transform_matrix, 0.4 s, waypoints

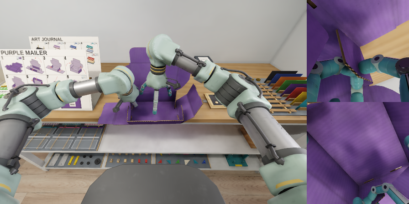R 546 -9 89, 3 5 -100, -48 88 3, 142, tips 0 -82 146, 67 41 148, -72 41 146. L 587 112 53, 55 0 -84, -1 100 0, 0, tips 0 9 132, 4 -5 132, -7 -5 132. Base. Head 0 43. Camera 107 1 475, 73 0 -68, 0 -100 0
right matrix: -0.877 -0.480 0.032 0.546 -0.478 0.877 0.049 -0.009 -0.051 0.027 -0.998 0.089; gripper: 0.142; thumb: 0.000 -0.082 0.146; index: 0.067 0.041 0.148; middle: -0.072 0.041 0.146
left matrix: -0.836 -0.007 0.549 0.587 -0.007 1.000 0.002 0.112 -0.549 -0.002 -0.836 0.053; gripper: 0.000; thumb: 0.000 0.009 0.132; index: 0.004 -0.005 0.132; middle: -0.007 -0.005 0.132
base: 0.000 0.000 0.000
head: -0.001 0.743

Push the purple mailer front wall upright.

right matrix: -0.930 -0.295 0.219 0.501 -0.171 0.875 0.454 -0.014 -0.325 0.385 -0.864 0.124; index: 0.071 0.041 0.147; middle: -0.072 0.040 0.147
left matrix: -0.842 -0.006 0.539 0.587 -0.004 1.000 0.005 0.112 -0.539 0.002 -0.842 0.045; gripper: 0.004; thumb: 0.000 -0.005 0.121; index: -0.012 0.007 0.115; middle: 0.011 0.006 0.116
